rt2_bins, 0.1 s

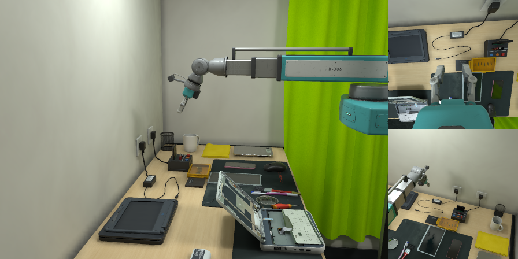R 770 -49 342, 43 0 -90, 0 -100 0, 34. Camera 519 1437 602, 13 -97 -22, -99 -13 0

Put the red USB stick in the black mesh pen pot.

0 129 110 131 130 122 129 132
